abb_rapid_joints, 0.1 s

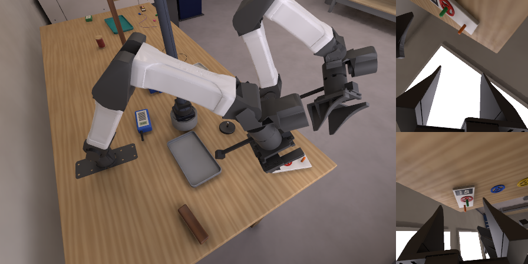R joints 61 32 79 37 80 -17, 290 150 866, 10 54 -83, -99 16 -1, 75. L joints -49 -29 147 34 29 -28, 286 348 902, 81 -40 -43, 19 87 -46, 75. Camera 489 -125 1363, -58 21 -78, 38 93 -3
T_ROB_R: MoveAbsJ [60.9,32.4,78.7,36.8,79.7,-16.8], vmax, fine, tool0;
T_ROB_R: g_MoveTo 75.0;
T_ROB_L: MoveAbsJ [-49.0,-29.0,146.7,34.3,29.1,-28.2], vmax, fine, tool0;
T_ROB_L: g_MoveTo 75.0;

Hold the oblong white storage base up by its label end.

T_ROB_R: MoveAbsJ [61.5,35.7,76.4,35.3,79.7,-15.9], vmax, fine, tool0;
